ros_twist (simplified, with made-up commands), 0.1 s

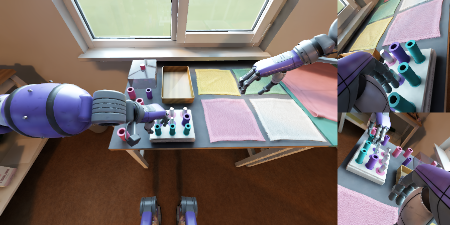R 486 -311 199, 0 0 -100, 20 98 0, 46, tips 15 17 125, 23 77 126, 6 77 125, -10 40 66. L 390 44 95, 0 0 -100, -66 76 1, 43, tips 15 -18 125, 24 -76 126, 7 -76 126, -10 -40 66. Base. Head 0 55. Camera 182 0 493, 57 0 -82, 0 -100 0

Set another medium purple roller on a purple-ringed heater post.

right_twist: {linear: {x: 0.000, y: 0.000, z: 0.000}, angular: {x: 0.00, y: 0.00, z: 0.00}}
right_gripper: {position: 0.045}
right_thumb: {thumb_x: 0.000, thumb_y: 0.000, thumb_z: 0.000}
right_index: {index_x: 0.000, index_y: 0.000, index_z: 0.000}
right_middle: {middle_x: 0.000, middle_y: 0.000, middle_z: 0.000}
right_ring: {ring_x: 0.000, ring_y: 0.000, ring_z: 0.000}
left_twist: {linear: {x: 0.004, y: 0.010, z: 0.110}, angular: {x: 0.00, y: 0.00, z: 0.00}}
left_gripper: {position: 0.051}
left_thumb: {thumb_x: 0.000, thumb_y: 0.000, thumb_z: 0.000}
left_index: {index_x: 0.000, index_y: 0.000, index_z: 0.000}
left_middle: {middle_x: 0.000, middle_y: 0.000, middle_z: 0.000}
left_ring: {ring_x: 0.000, ring_y: 0.000, ring_z: 0.000}
cmd_vel: {linear: {x: 0.000, y: 0.000}, angular: {z: 0.00}}
head: {pan: 0.00, tilt: 0.00}
